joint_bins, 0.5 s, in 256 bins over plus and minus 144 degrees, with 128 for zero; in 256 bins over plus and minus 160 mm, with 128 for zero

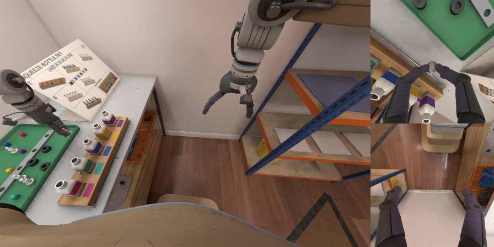R joints 121 5 -103 84 -84 31 77, 398 -100 1067, 0 0 -100, 0 100 0, 126, tips 0 -74 146, 0 74 147. L joints 122 12 124 98 46 24 28, 333 540 946, 0 1 -100, 65 76 1, 8, tips 0 13 146, 0 -12 146. Torso joints 515. Base. Camera 96 10 1377, 61 7 -79, 11 -99 0

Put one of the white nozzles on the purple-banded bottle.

128 128 128 128 128 128 128 255 128 128 128 128 128 128 131 117 133 123 132 135 145 0 128 128 128 128 128 128 127 128 128 128
